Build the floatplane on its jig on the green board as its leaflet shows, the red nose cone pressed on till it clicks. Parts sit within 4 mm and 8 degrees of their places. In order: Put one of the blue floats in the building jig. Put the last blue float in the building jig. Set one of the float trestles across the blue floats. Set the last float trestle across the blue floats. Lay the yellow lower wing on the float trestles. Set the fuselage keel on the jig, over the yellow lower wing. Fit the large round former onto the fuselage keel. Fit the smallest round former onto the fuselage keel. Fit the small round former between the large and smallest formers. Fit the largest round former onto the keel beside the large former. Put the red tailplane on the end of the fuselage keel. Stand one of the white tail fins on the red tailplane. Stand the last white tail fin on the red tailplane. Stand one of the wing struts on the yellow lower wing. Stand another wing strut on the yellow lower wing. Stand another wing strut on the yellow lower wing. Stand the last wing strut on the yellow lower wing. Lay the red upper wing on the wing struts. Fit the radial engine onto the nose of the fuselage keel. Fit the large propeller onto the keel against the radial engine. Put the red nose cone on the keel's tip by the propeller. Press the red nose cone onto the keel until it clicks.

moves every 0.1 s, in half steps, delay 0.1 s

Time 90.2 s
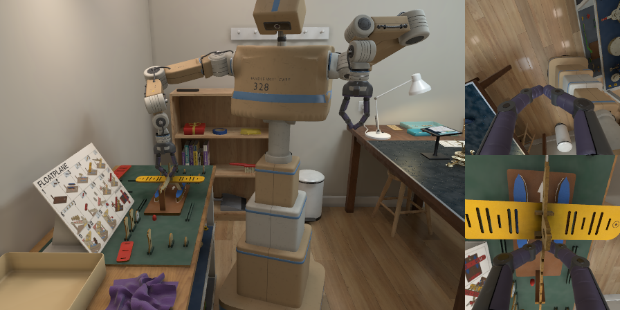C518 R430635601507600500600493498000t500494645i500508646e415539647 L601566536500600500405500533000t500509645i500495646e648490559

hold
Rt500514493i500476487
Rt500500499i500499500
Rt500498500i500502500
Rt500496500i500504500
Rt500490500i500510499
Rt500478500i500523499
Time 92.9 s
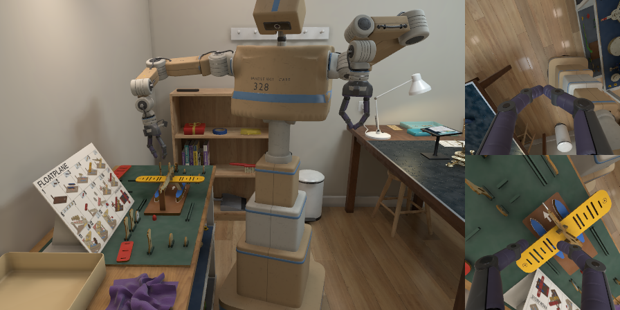C518 R416621623521598499570485430044t500470646i500530647e412530669 L600566536500600500405500533000t500509645i500495646e648490559

R471552556514558490500
R471556556514556490500
R471562560516556490500
R471564560516554490500
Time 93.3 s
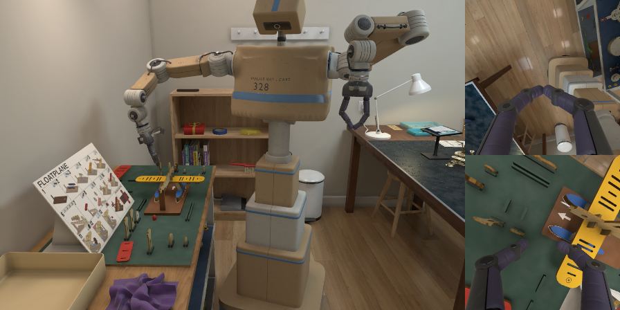C518 R409633635529596499532490406044t500470646i500530647e413532672 L600566536500600500405500533000t500509645i500495646e648490559

R474560555515548492500
R478552549513538494500
R485534534509524497500
R493512517
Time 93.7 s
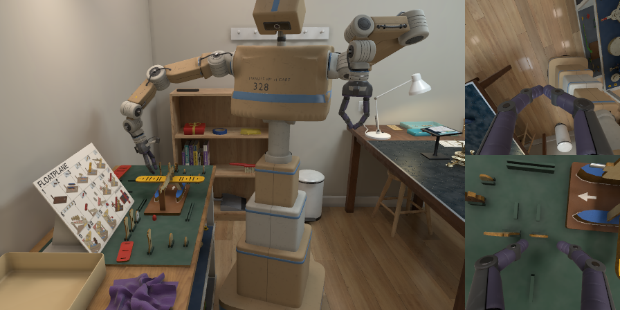C518 R404646646535594499500499400044t500470646i500530647e414540668 L600566536500600500405500533000t500509645i500495646e648490559

R501500504
R504496501500500502500
hold
hold
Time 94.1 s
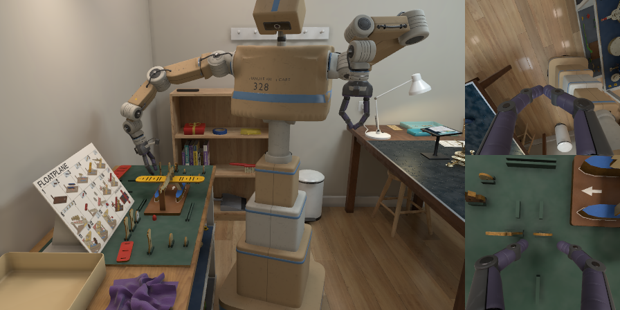C518 R403647647534594499498500400044t500470646i500530647e414541667 L600566536500600500405500533000t500509645i500495646e648490559

R510516500e500506490
R518534501
R520538499
R520536501
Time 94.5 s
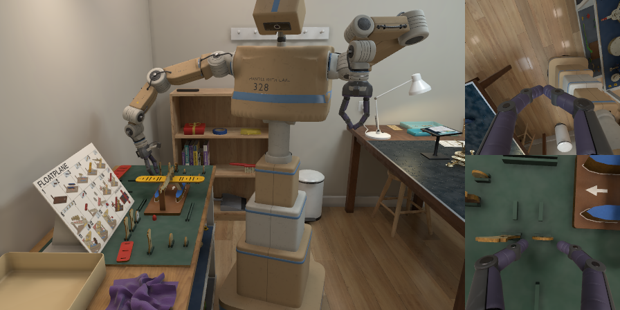C518 R405652647535594499498500400044t500470646i500530647e414542666 L600566536500600500405500533000t500509645i500495646e648490560

R514520500
R506504501
hold
hold
Rt500505500i500494500
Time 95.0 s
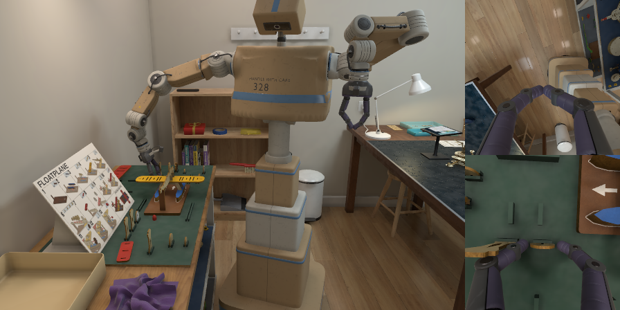C518 R407656646534594499498500400044t500470646i500530647e415546665 L600566536500600500405500533000t500509645i500495646e648490560

hold
Rt500505500i500494500
Rt500501499i500498499
Rt500505499i500492498
Rt500509497i500487496
Rt500511497i500485495
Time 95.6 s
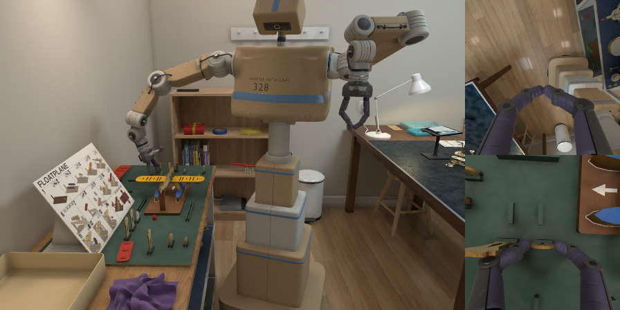C518 R407656646534594499498500400035t500474646i500525647e415546665 L600566536500600500405500533000t500509645i500495646e648490559

hold
Ri500485495
Rt500511497i500485496
R502490500
R502476500
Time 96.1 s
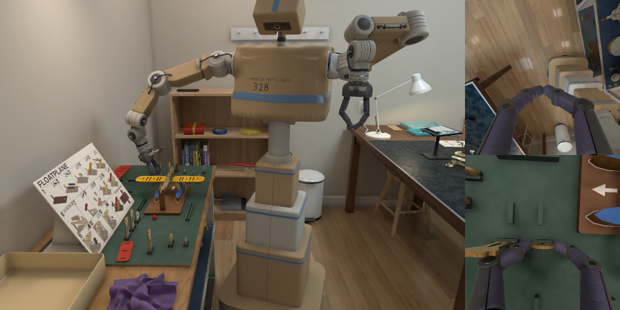C518 R407656646534594499498500400033t500475646i500524646e415546665 L600566536500600500405500533000t500509645i500495646e648490560

R502460502
R502448502
R502440502
R502434500
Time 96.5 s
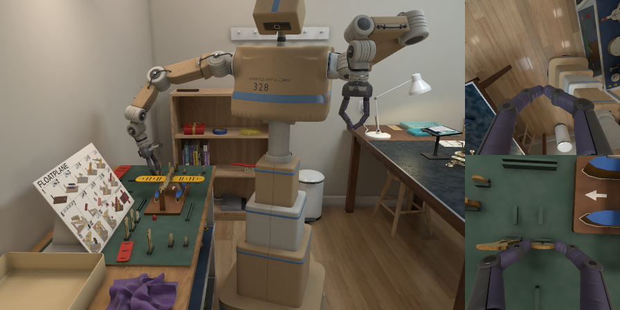C518 R407649647534594499498500400033t500475646i500525646e414540669 L600566536500600500405500533000t500509645i500495646e648490560

R505442493500496500500
R510462477500486502500
R513474457497472504500
R518472432497456508500
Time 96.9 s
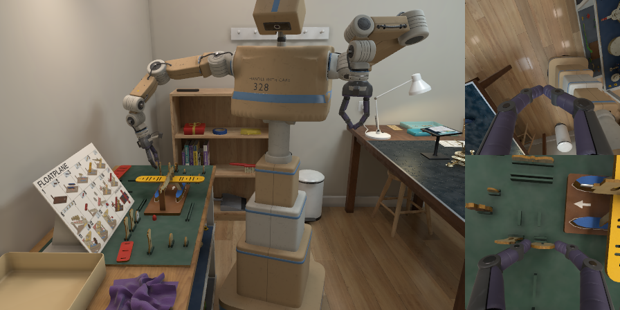C518 R408638644533594500503499400033t500475646i500525646e413534673 L600566536500600500405500533000t500509645i500495646e648490559

R522470420497446510500
R522472418499442508500
R520476422499440506500
R520480424501438506500e506498406
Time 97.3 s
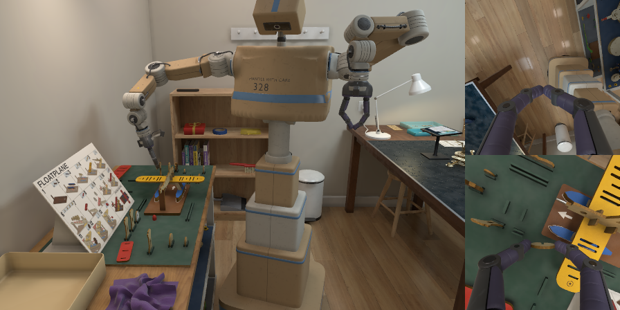C518 R411633628526596509540498408033t500475646i500525646e413535662 L600566536500600500405500533000t500509645i500495646e648490559

R524482425501438504500e511486399
R526480425504438503500e520480392
R529480426504438501500e529472387
R533480430506440501500e539476391
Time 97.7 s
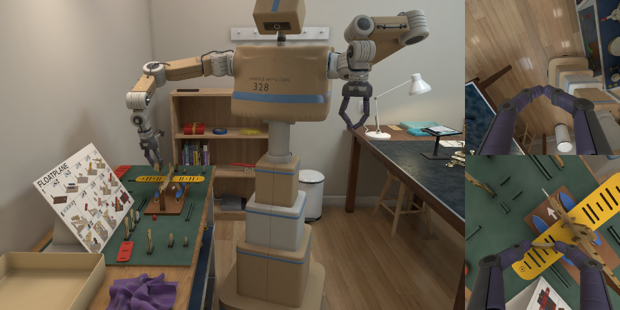C518 R416629612516597520577500436033t500475646i500525646e415533642 L600566536500600500405500533000t500509645i500495646e648490559

R539480429506438499500e551482392
R549484429509438497500e565488389
R548488434509448497500e572492400
R541494442507458497500
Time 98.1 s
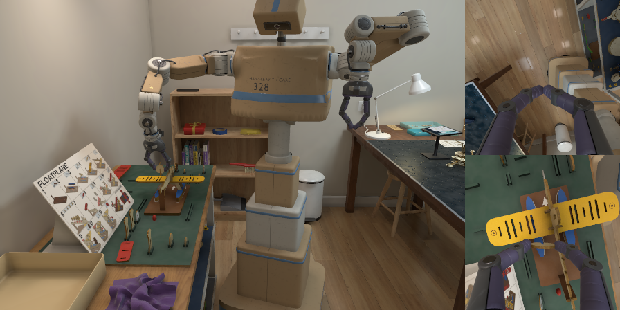C518 R424626597506595530597501477033t500475646i500525646e425528620 L600566536500600500405500533000t500509645i500495646e648490560

R528500462504474499500
R514500488502490500500
R504498501
R499498504
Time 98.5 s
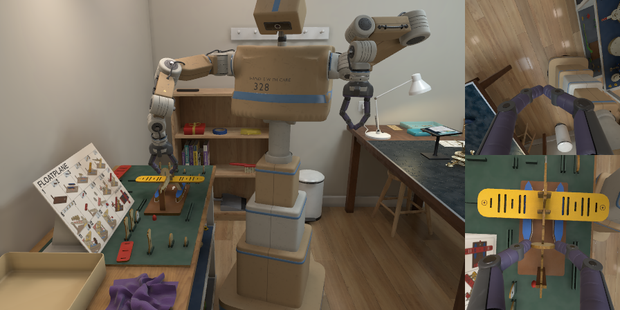C518 R430625588500594534600500498033t500475646i500525646e436529608 L601566536500600500405500533000t500509645i500495646e648490560

hold
hold
hold
hold
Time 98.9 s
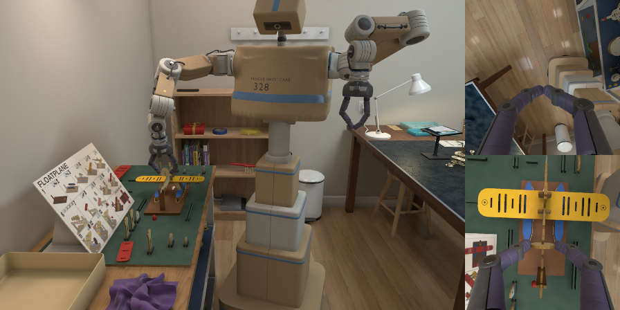C518 R430626588500594534600500498033t500475646i500525646e436529608 L601566536500600500405500533000t500509645i500495646e648490560

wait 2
R501506506500500498500
R503516509
R503520507
R501520504
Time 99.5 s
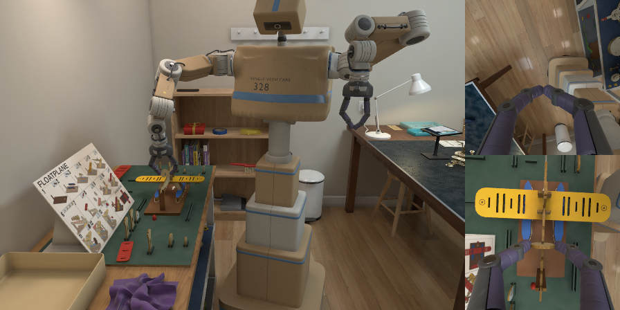C518 R430628588501594534600499498033t500475646i500525646e436530608 L601566536500600500405500533000t500509645i500495646e648490560

R501520504
R501518504498500500500
R501510504
hold
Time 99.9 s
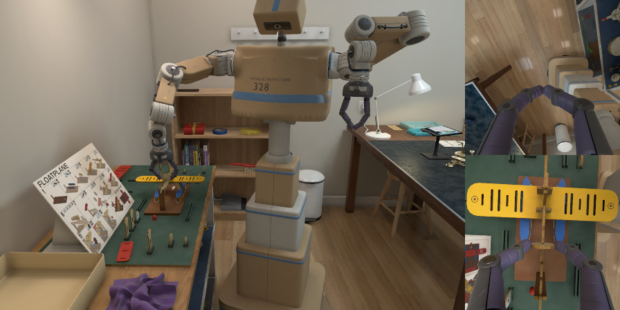C518 R430632588502594534600499498033t500475646i500525646e437534607 L601566536500600500405500533000t500509645i500495646e648490560

R502498502
hold
hold
R502502502
R500508500
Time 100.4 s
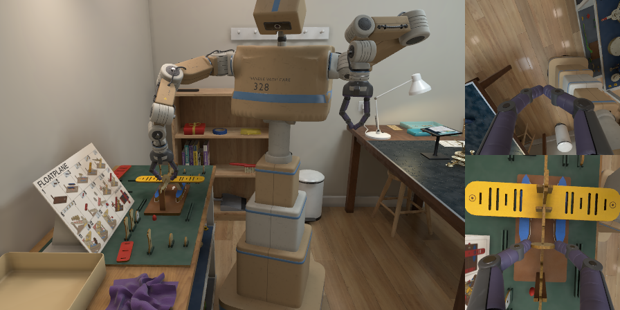C518 R430633588502594534600499498033t500475646i500525646e437534607 L601566536500600500405500533000t500509645i500495646e648490560

R500512502
R501512504
R501506504
hold
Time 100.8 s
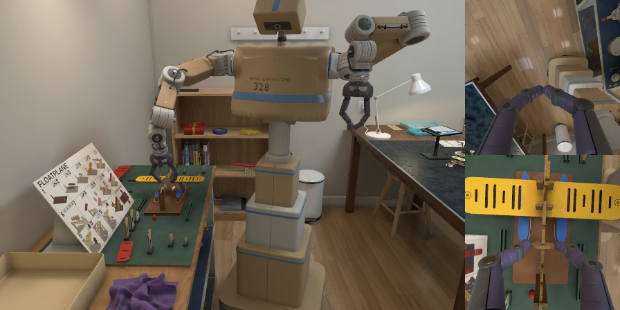C518 R430636588502594534600499498033t500475646i500525647e439537607 L601566536500600500405500533000t500509645i500495646e648490560

hold
Rt500505499i500492498
Rt500501500i500499500
Rt500498500i500502500
Rt500496500i500504500
Rt500493500i500506500
hold
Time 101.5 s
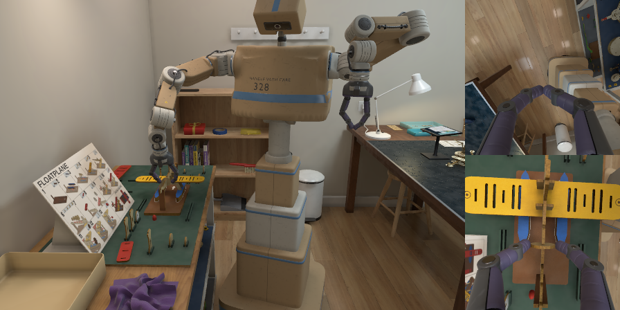C518 R430636588501594534600499498037t500473646i500527647e439537607 L601566536500600500405500533000t500509645i500495646e648490560

Ri500503500
Rt500499500
R502488500
R501470494
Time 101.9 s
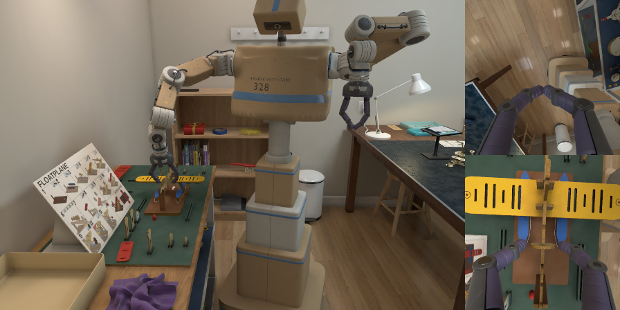C518 R430636588502594534600499498048t500467646i500532647e439537607 L601566536500600500405500533000t500509645i500495646e648490560

R502466502500504502500
R503478523499510504500
R504488555497520508500
R504494583493530509500
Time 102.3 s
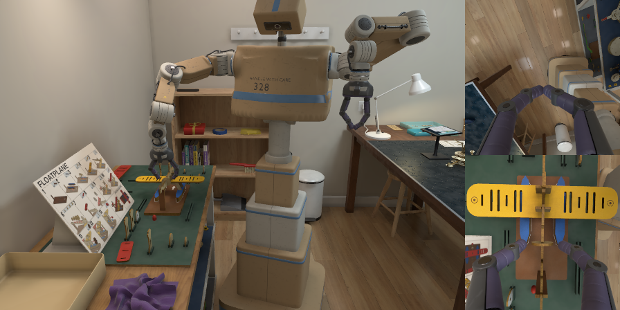C518 R430631589501594533600501495048t500467646i500532647e436533609 L601566536500600500405500533000t500509645i500495646e648490560

R505500602490540513500e425490598
R506504606490548513500e438496602
R508508606490552513500e452502604
R508514606490554513500
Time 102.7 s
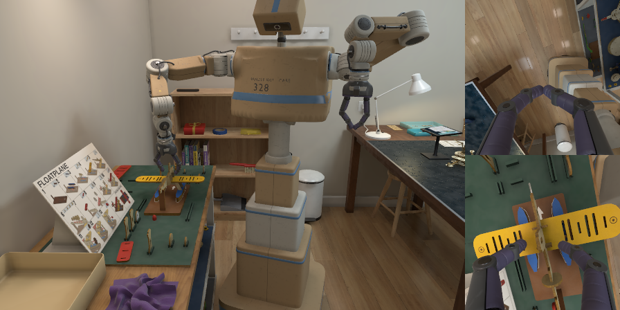C518 R430631606500596528595508471048t500467646i500532647e419530630 L601566536500600500405500533000t500509645i500495646e648490560

R508520604488556512500
R508526604488558510500
R510528605486558510500
R510528605487558508500
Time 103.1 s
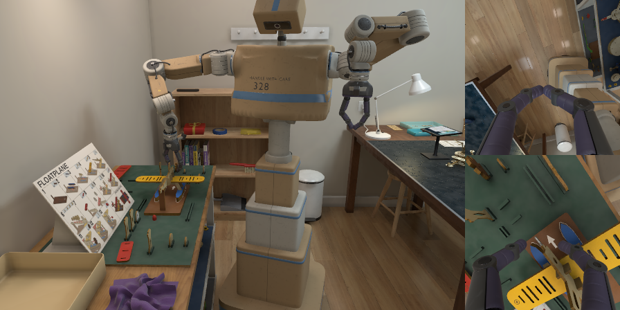C518 R432636631501598518571512430048t500467646i500532647e413532654 L601566536500600500405500533000t500509645i500495646e648490559

R511526603487558506500
R513526601487556504500
R514526605489554504500
R513524603490548502500
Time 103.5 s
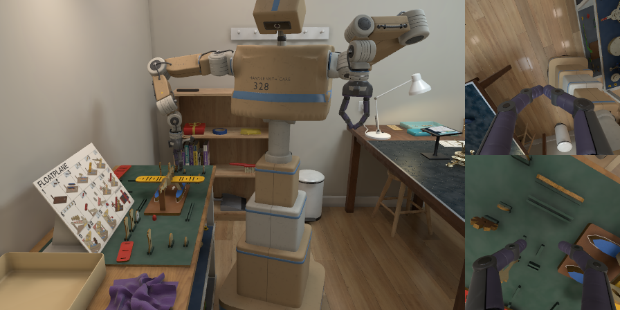C518 R433643653501600508533507406048t500467646i500532647e414531678 L600566536500600500405500533000t500509645i500495646e648490559

R512524597490542502500
R510522582490534502500
R506514555494520501500
R502504527496508499500
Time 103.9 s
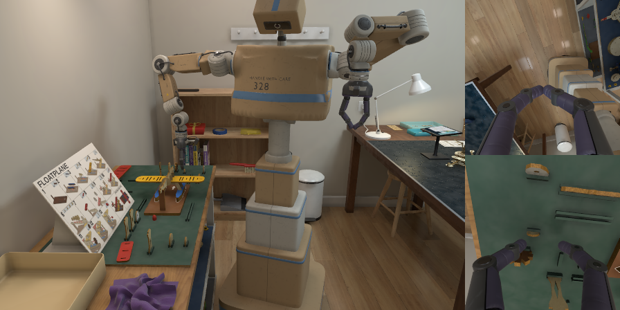C518 R435649673500600501502501400048t500467646i500532647e417527689 L600566536500600500405500532000t500509645i500495646e648490559

hold
hold
hold
hold
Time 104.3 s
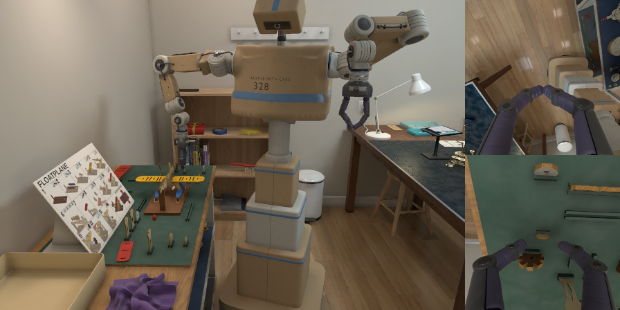C518 R435650676500600500498500400048t500467646i500532647e417527690 L600566536500600500405500533000t500509645i500495646e648490559

hold
R504498499
hold
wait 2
R502512500t500502500i500497500
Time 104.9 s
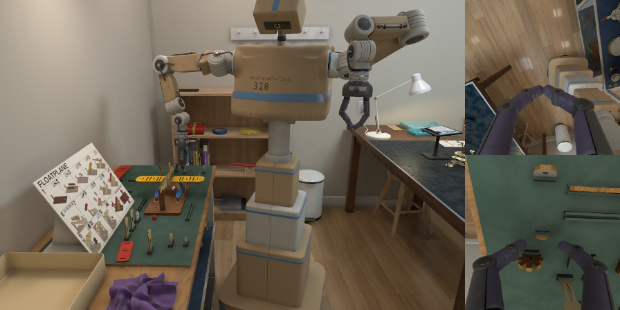C518 R436650676500600500498500400048t500467646i500532647e417527689 L600566536500600500405500533000t500509645i500495646e648490559

R502528500t500506499i500492498
R504534503502500500500t500502500i500497500
R504530503t500505499i500492499
R504516503t500501500i500499500
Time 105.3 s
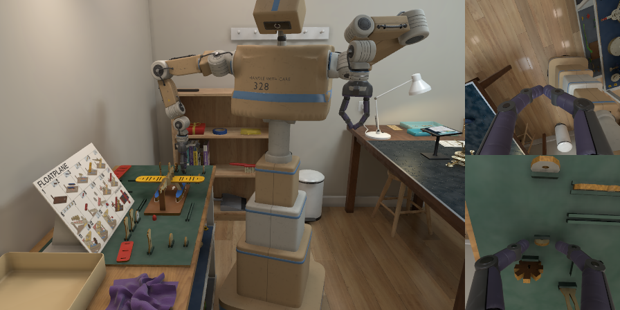C518 R436656676500600500498500400040t500471646i500527646e416532684 L600566536500600500405500533000t500509645i500495646e648490559

Rt500506499i500493498
Rt500500501i500502501
Ri500503501
R502498500
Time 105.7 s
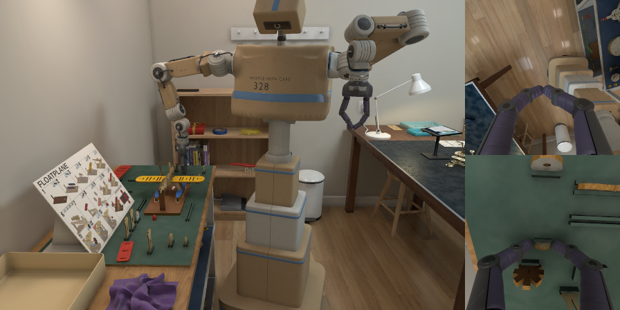C518 R436658676500600501498501400033t500474646i500524646e415534681 L600566536500600500405500533000t500509645i500495646e648490559

Rt500499500
Rt500506500i500495500
Rt500506500i500495500
Rt500505500i500495500
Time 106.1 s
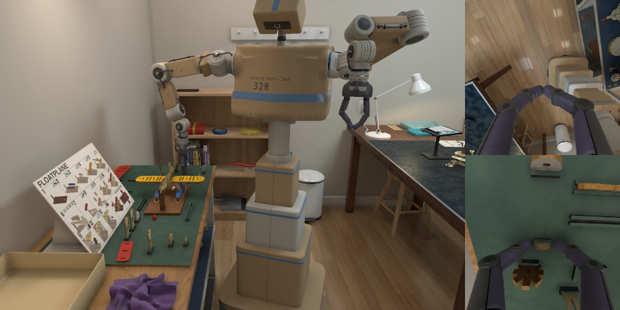C518 R436658676500600500498500400032t500476646i500524646e415535681 L600566536500600500405500533000t500509645i500495646e648490559

Rt500506500i500495500
Rt500505500i500495500
Rt500501500i500495500
Rt500503499i500498499
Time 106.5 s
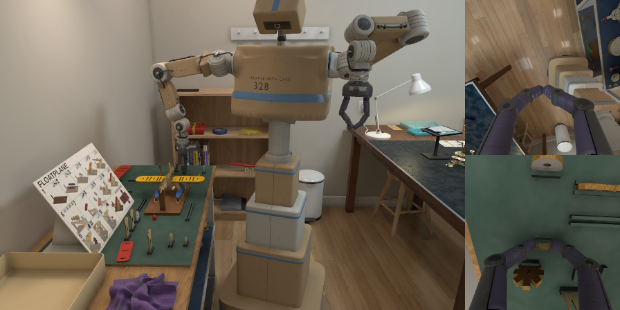C518 R436658676500600501498501400022t500480647i500519647e415535681 L600566536500600500405500533000t500509645i500495646e648490559

Rt500507497i500493497
Rt500511496i500488495
Rt500511496i500486495
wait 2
R502494500
R502482500
R502466500500498500500
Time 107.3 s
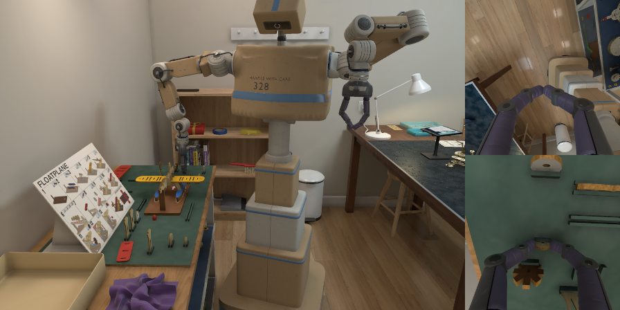C518 R436657676500600500498500400019t500482646i500518646e415534682 L600566536500600500405500533000t500509645i500495646e648490559

R498448498500478500500
R493438491500456500500e513448545 Le500500500
R491436482500444500500
R487438476500436500500
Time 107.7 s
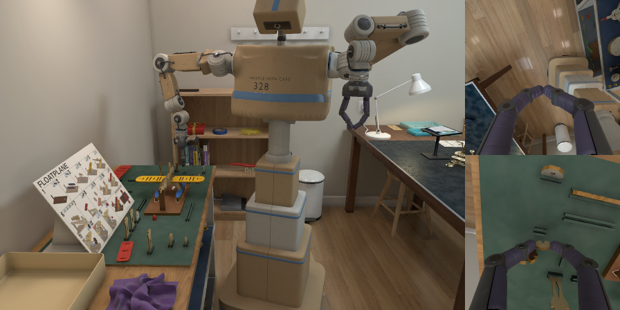C518 R435646674500600500519500402019t500482646i500518646e418526690 L600566536500600500405500533000t500509645i500495646e648490559

R484440469500434500500
R484440471500434500500
R484440473500434500500
R485440476500434500500
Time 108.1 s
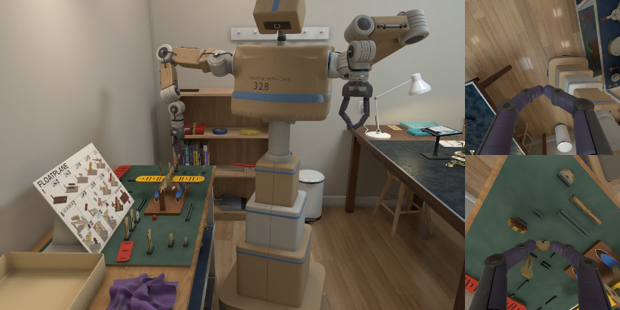C518 R431633668500600500563500422019t500482646i500518646e421517696 L600566536500600500405500533000t500509645i500495646e648490559

R484436473500434500500
R484434473502436500500e512486516
R485438476502444500500e508488511
R487446478500458500500
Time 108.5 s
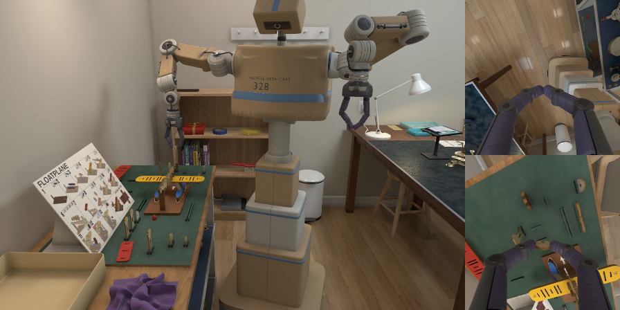C518 R427620662499600500592500460019t500482646i500518646e424511700 L600566536500600500405500533000t500509645i500495646e648490559

R494466487500474500500
hold
R502498500
hold
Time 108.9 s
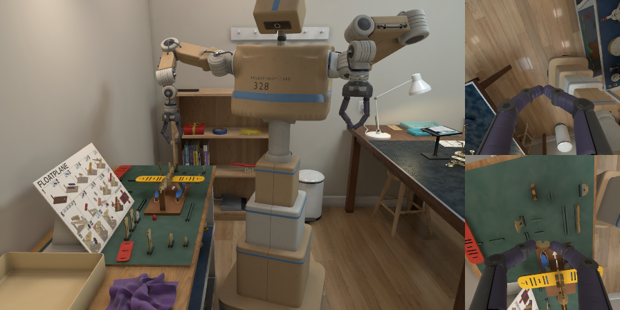C518 R426614659500600500597500475019t500482646i500518646e425510701 L600566536500600500405500533000t500509645i500495646e648490559

R502498502
B503501498
B508504497
B513507496
B518509494
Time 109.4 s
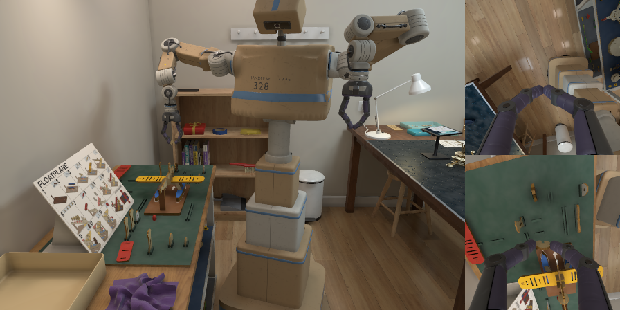C518 R426614659500600499597500474019t500482646i500518646e425510700 L600566535500600500406500533000t500509645i500495646e647490557

B524511492
B529514491
B533516490
B538519488
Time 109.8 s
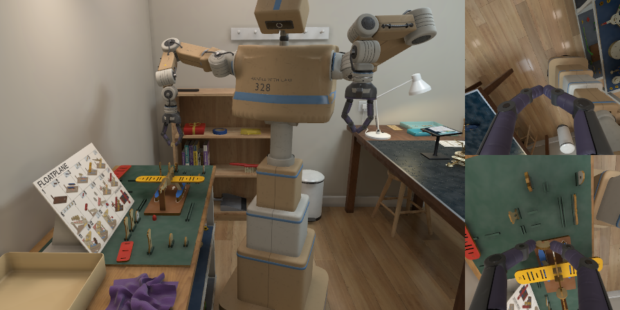C518 R428614650500600500596500472019t500482646i500518646e428510692 L599566522500600500406500535000t500509645i500495646e647490544

B542520486
B545521485
B547522485
B548523485
